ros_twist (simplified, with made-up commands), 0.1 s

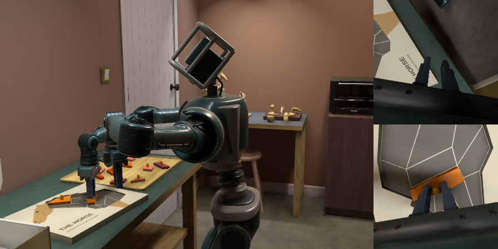R 496 77 40, 1 0 -100, -15 99 0, 22. L 302 265 161, -1 0 -100, -56 83 0, 22. Base. Camera -211 1489 616, 22 -96 -20, -98 -22 -2

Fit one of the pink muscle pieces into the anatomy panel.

right_twist: {linear: {x: -0.004, y: -0.015, z: 0.135}, angular: {x: 0.00, y: 0.00, z: -0.05}}
right_gripper: {position: 0.022}
left_twist: {linear: {x: 0.000, y: 0.000, z: 0.000}, angular: {x: 0.00, y: 0.00, z: 0.00}}
left_gripper: {position: 0.022}
cmd_vel: {linear: {x: 0.000, y: 0.000}, angular: {z: 0.00}}
